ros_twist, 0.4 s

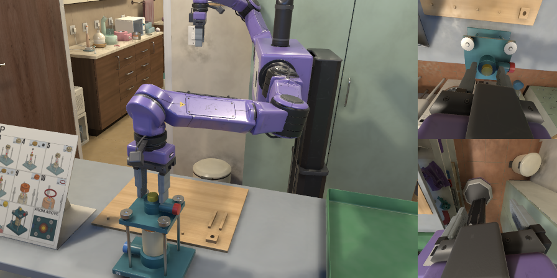R 360 -224 399, 0 0 -100, 0 -100 0, 94. L 392 671 209, 0 0 -100, -95 31 0, 45. Base. Camera 234 1396 676, 4 -91 -41, -100 -6 3

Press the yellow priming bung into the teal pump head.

right_twist: {linear: {x: 0.000, y: 0.000, z: 0.000}, angular: {x: 0.00, y: 0.00, z: 0.00}}
right_gripper: {position: 0.094}
left_twist: {linear: {x: -0.045, y: -0.076, z: 0.108}, angular: {x: 0.00, y: 0.00, z: 0.00}}
left_gripper: {position: 0.045}
cmd_vel: {linear: {x: 0.000, y: 0.000}, angular: {z: 0.000}}
